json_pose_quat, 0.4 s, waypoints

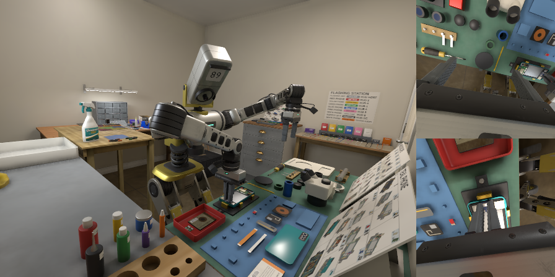R 333 -115 42, 2 -1 -100, -100 3 -2, 8. L 419 228 257, 0 0 -100, 0 -100 0, 110. Base. Camera 707 -707 430, -63 75 -22, 76 65 6
{"right": {"position": [0.333, -0.115, 0.042], "rotation": [0.006, -0.696, 0.718, -0.010], "gripper": 0.008}, "left": {"position": [0.419, 0.228, 0.257], "rotation": [0.000, 1.000, 0.001, 0.000], "gripper": 0.110}, "base": [0.000, 0.000, 0.000]}

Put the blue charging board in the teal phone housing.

{"right": {"position": [0.332, -0.113, 0.038], "rotation": [0.014, -0.697, 0.716, -0.021], "gripper": 0.005}, "left": {"position": [0.420, 0.229, 0.257]}}
